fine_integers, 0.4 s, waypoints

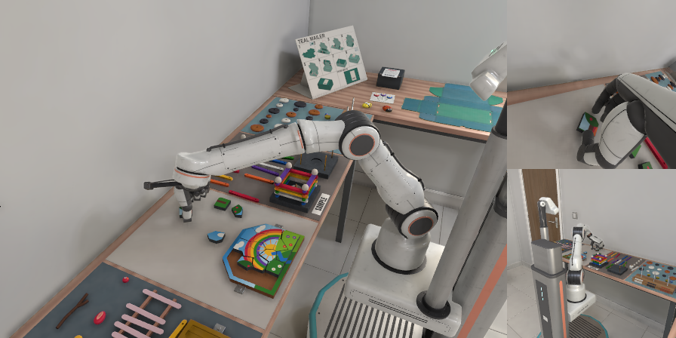R 692 266 10, 7 1 -100, 62 -79 4, 23, tips 24 35 155, 24 98 157, 9 61 106, -14 57 94, -30 55 84. Camera 87 960 787, 38 -73 -57, -89 -46 -1
69164,26623,1007,29539,10226,1151,2288,2422,3548,15487,2394,9792,15673,922,6140,10550,-1432,5738,9423,-3032,5547,8434

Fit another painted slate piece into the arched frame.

69154,26608,744,29533,10256,1163,1578,2422,3723,15499,2493,9025,15676,922,6140,10561,-1438,5748,9419,-2962,5528,8464
